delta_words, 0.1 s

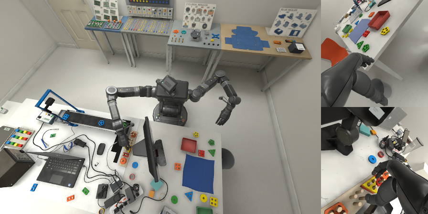R -309 1057 217, 0 100 0, 26 0 -97, 55, tips 15 12 124, 24 81 125, 6 82 126, -10 40 61, -22 40 55. L 520 1090 449, 0 100 0, 54 0 84, 96, tips 15 12 123, 21 -106 124, 4 -106 125, -13 -107 122, -28 -104 102. Base. Camera 1163, -3 88 47, 100 3 0

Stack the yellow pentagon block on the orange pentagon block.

R right 16 up 16 away 36 tipaway 0 open 1t500500500i500499500m500500500r500500502l501499504 L right 0 B500500500
